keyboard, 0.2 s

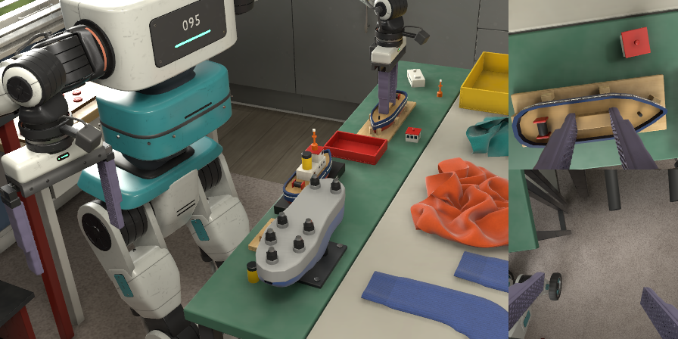R -303 594 810, 0 100 0, -71 0 -71, 128. L 281 793 1586, 0 100 1, -46 0 -89, 43. Base. Camera 1641, -4 52 85, 100 7 0

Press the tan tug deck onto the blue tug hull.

L> r2 x10
